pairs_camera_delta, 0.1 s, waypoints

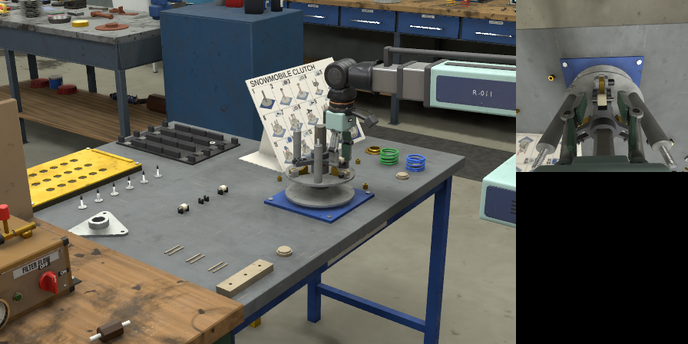R 218 -36 1894, 2 93 36, -62 30 -73, 50. Base. Camera 795, -2 -93 -36

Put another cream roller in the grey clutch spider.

position x=+0 y=-14 z=-5 rotation rx=-0.1 ry=+0.1 rz=-0.2 | base forward=+0 left=+0 turn_left=+0.0
